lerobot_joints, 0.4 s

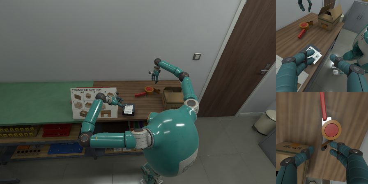R joints 94 61 -72 61 97 -97 37, 574 -342 202, 0 1 -100, 96 -28 -1, 40, tips 0 -29 145, 12 28 146, -12 28 147. L joints 61 75 -33 110 126 -69 47, 411 142 262, 0 -77 -64, -100 0 0, 40, tips 0 29 145, 12 -28 147, -12 -28 146. Torso joints 484. Base. Camera -351 539 1135, 61 -44 -66, -56 -83 4
{"right_j1.pos": 94.0, "right_j2.pos": 61.1, "right_j3.pos": -72.1, "right_j4.pos": 61.1, "right_j5.pos": 97.3, "right_j6.pos": -96.5, "right_j7.pos": 37.4, "right_grip.pos": 31, "right_thumb_x.pos": 0.0, "right_thumb_y.pos": -28.8, "right_thumb_z.pos": 145.4, "right_index_x.pos": 11.5, "right_index_y.pos": 27.8, "right_index_z.pos": 146.2, "right_middle_x.pos": -11.5, "right_middle_y.pos": 28.0, "right_middle_z.pos": 146.9, "left_j1.pos": 60.8, "left_j2.pos": 74.9, "left_j3.pos": -33.1, "left_j4.pos": 110.4, "left_j5.pos": 126.1, "left_j6.pos": -68.9, "left_j7.pos": 46.6, "left_grip.pos": 32, "left_thumb_x.pos": 0.0, "left_thumb_y.pos": 29.2, "left_thumb_z.pos": 145.0, "left_index_x.pos": 11.5, "left_index_y.pos": -27.7, "left_index_z.pos": 146.6, "left_middle_x.pos": -11.5, "left_middle_y.pos": -27.7, "left_middle_z.pos": 146.2, "t1.pos": 484.0, "forward.pos": 0.0, "left.pos": 0.0, "turn_left.pos": 0.0}

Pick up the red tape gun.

{"right_j1.pos": 93.9, "right_j2.pos": 61.5, "right_j3.pos": -72.0, "right_j4.pos": 61.4, "right_j5.pos": 97.4, "right_j6.pos": -96.4, "right_j7.pos": 37.3, "right_grip.pos": 31, "right_thumb_x.pos": 0.0, "right_thumb_y.pos": -28.9, "right_thumb_z.pos": 145.3, "right_index_x.pos": 11.5, "right_index_y.pos": 27.7, "right_index_z.pos": 146.2, "right_middle_x.pos": -11.5, "right_middle_y.pos": 28.6, "right_middle_z.pos": 146.9, "left_j1.pos": 61.1, "left_j2.pos": 74.7, "left_j3.pos": -33.3, "left_j4.pos": 110.6, "left_j5.pos": 125.9, "left_j6.pos": -68.8, "left_j7.pos": 47.1, "left_grip.pos": 32, "left_thumb_x.pos": 0.0, "left_thumb_y.pos": 29.3, "left_thumb_z.pos": 145.0, "left_index_x.pos": 11.5, "left_index_y.pos": -28.0, "left_index_z.pos": 147.1, "left_middle_x.pos": -11.5, "left_middle_y.pos": -27.2, "left_middle_z.pos": 146.1, "t1.pos": 484.1, "forward.pos": 21.5, "left.pos": 38.1, "turn_left.pos": 5.7}
